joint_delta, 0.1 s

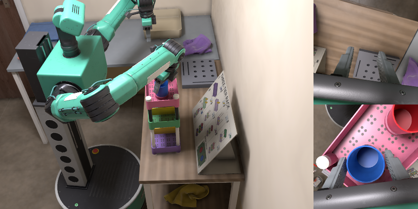R joints 132 33 -112 101 -37 88 -92, 472 -107 367, -29 15 -94, 47 88 0, 66. L joints 123 68 -84 131 125 -108 81, 351 292 359, 1 0 -100, -19 98 -1, 42. Torso joints 567. Base. Camera 677 -1195 1269, -15 72 -67, 99 15 -7

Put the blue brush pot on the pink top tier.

R500501500501499499500512 B500500500
